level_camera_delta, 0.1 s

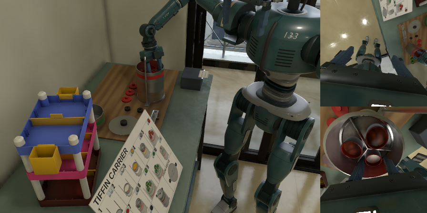R -30 748 1290, 16 97 -19, 78 -1 62, 55. L 235 329 835, 0 100 0, -66 0 75, 110. Base. Camera 916, 0 60 80, 100 1 0

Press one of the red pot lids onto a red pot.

R488470499502508502500 L500500500 B500500500
